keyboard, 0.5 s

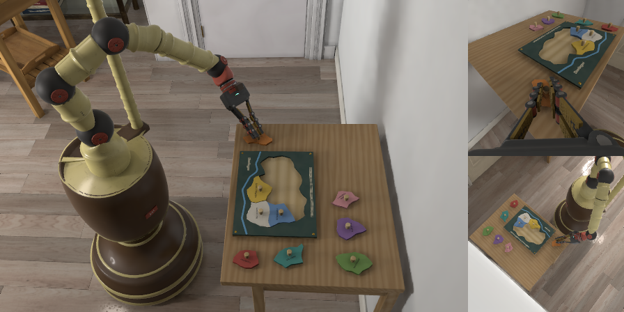R -12 1198 1103, 48 61 -63, -79 -1 -61, 13. Camera 1239, -6 77 64, 100 8 0

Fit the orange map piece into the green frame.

> r10 x13
